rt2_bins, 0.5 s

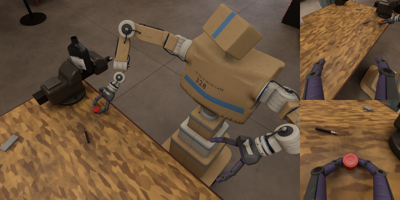R 519 -464 13, 80 -5 -60, -6 -100 0, 31, tips 0 -23 144, 0 25 145. L 438 223 279, 48 -55 -68, -75 -67 1, 126, tips 0 75 146, 0 -74 147. Camera 817 264 962, -46 -45 -77, -70 72 0

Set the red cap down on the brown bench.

0 128 128 129 128 128 128 184 128 94 146 128 176 163 128 128 128 128 128 128 0 128 128 128 128 128 128
